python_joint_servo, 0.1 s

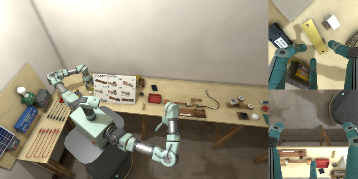R joints 154 76 -124 112 -123 144 69, 329 -437 256, 0 0 -100, 0 100 0, 142, tips 0 -82 147, 71 41 147, -71 41 147. L joints -16 98 11 110 -114 99 -164, 355 500 70, 0 -1 -100, -91 -42 0, 51, tips 0 47 146, 23 -13 146, -23 -14 146. Torso joints 264. Base. Camera -201 -574 1300, 50 40 -77, 61 -79 -2
right.servo_j([2.683, 1.329, -2.161, 1.955, -2.154, 2.521, 1.199])
right.gripper.move(0.142)
right.move_thumb(0.000, -0.082, 0.147)
right.move_index(0.071, 0.041, 0.147)
right.move_middle(-0.071, 0.041, 0.147)
left.servo_j([-0.273, 1.717, 0.197, 1.925, -1.993, 1.732, -2.862])
left.gripper.move(0.051)
left.move_thumb(0.000, 0.047, 0.146)
left.move_index(0.023, -0.013, 0.146)
left.move_middle(-0.023, -0.014, 0.146)
torso.move(0.264)
base.move(0.000, 0.000, 0.000)

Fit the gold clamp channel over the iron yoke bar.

left.servo_j([-0.336, 1.707, 0.201, 1.931, -2.005, 1.664, -2.823])
left.move_middle(-0.023, -0.013, 0.146)
